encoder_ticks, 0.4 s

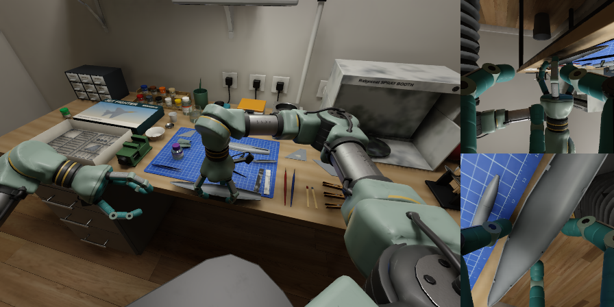R joints 81 45 -80 115 -134 118 73, 447 -206 26, 0 0 -100, -72 69 0, 61, tips 0 -39 143, 33 19 143, -34 19 144. L joints 63 21 -50 77 -103 109 18, 489 -8 85, -40 -75 -53, 89 -17 -42, 58, tips 0 37 146, 32 -19 147, -32 -19 147. Torso joints 199. Camera 100 -43 495, 67 -39 -64, -50 -87 0
2973,2561,1139,3358,525,3392,2880,61,0,-39,143,33,19,143,-34,19,144,2770,2288,1474,2924,881,3290,2258,58,0,37,146,32,-19,147,-32,-19,147,199

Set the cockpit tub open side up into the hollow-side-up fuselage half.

2970,2561,1138,3355,524,3389,2878,59,0,-37,143,32,18,143,-32,18,144,2770,2288,1474,2924,881,3290,2258,59,0,37,146,32,-19,147,-32,-19,147,199
